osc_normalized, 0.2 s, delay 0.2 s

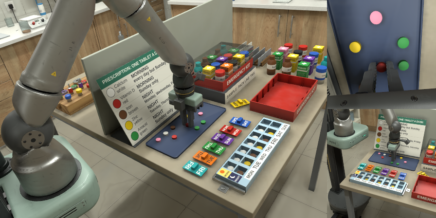R 508 -37 839, 0 0 -100, 20 -98 0, 17. Camera 1 -662 1412, 47 71 -53, 78 -61 -13

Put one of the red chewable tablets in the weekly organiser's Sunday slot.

[0.104, -0.129, 0.104, 0.000, 0.000, 0.000, 0.73]
